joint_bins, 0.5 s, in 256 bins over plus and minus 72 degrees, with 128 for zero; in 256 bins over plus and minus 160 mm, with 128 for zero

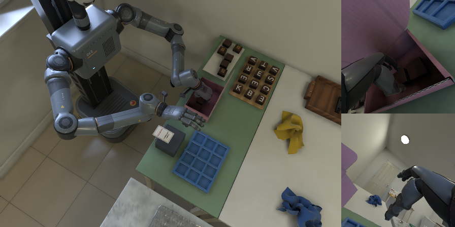R joints 73 55 -78 101 -21 -54 109, 722 -42 244, 85 14 -50, 50 7 86, 96, tips 17 -13 122, 29 106 123, 6 107 125, -18 107 121. L joints 50 46 -49 99 31 -94 63, 646 201 26, -10 18 -98, -96 -28 5, 23, tips 16 -18 124, 26 -71 125, 6 -44 67, -13 -41 59. Torso joints 477. Base. Camera 847 -447 1197, -22 36 -91, 79 61 5

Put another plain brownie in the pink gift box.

128 128 128 128 128 128 128 255 128 128 128 128 128 128 128 128 128 128 128 128 132 130 133 130 133 121 124 74 127 134 128 128 121 129 128 128 128 128 128 128 128 128 128 128
